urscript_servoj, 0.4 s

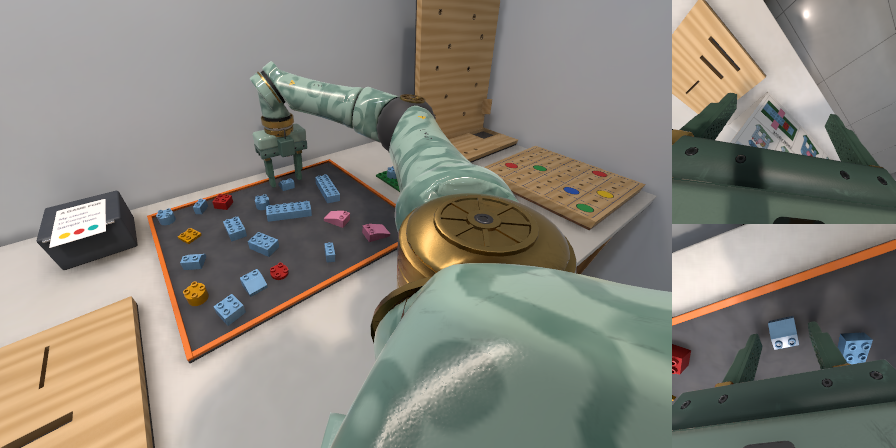R joints 105 81 -78 70 -132 116 -7, 507 -631 32, 0 -1 -100, -68 -73 1, 58. L joints 151 29 -100 98 164 -116 106, 511 110 236, 1 0 -100, 0 100 0, 110. Torso joints 111. Base. Head -73 39. Camera 208 -82 388, 23 -74 -64, -96 -29 0
servoj([1.8320, 1.4067, -1.3688, 1.2136, -2.2976, 2.0176, -0.1184]) # right
rq_move(120) # right
servoj([2.6375, 0.4995, -1.7488, 1.7072, 2.8550, -2.0249, 1.8566]) # left
rq_move(0) # left
set_torso([0.111])
set_base([0.000, 0.000, 0.0000])
set_head([-1.2728, 0.6882])

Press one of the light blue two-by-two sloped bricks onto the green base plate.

servoj([1.8098, 1.4100, -1.3680, 1.2212, -2.2810, 1.9831, -0.0962]) # right
set_base([0.000, 0.000, -0.0001])
